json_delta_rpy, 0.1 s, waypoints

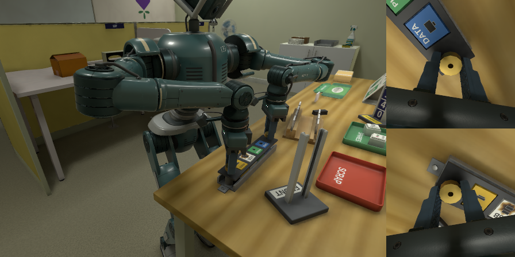R 376 -104 896, 0 0 -100, -84 54 0, 28. L 306 145 895, -1 0 -100, -85 53 1, 28. Base. Camera 740 -466 1266, -75 49 -45, 55 84 0

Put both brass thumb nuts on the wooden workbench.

{"right": {"position": {"x": 0.0, "y": 0.2, "z": 0.2}, "rotation": {"roll": 0.0, "pitch": 0.0, "yaw": 6.3}, "grip": 0.00}, "left": {"position": {"x": 0.1, "y": 0.0, "z": 0.2}, "rotation": {"roll": 0.0, "pitch": 0.1, "yaw": 6.2}, "grip": 0.00}, "base": {"forward": 0.3, "left": 0.4, "turn_left": 0.0}}
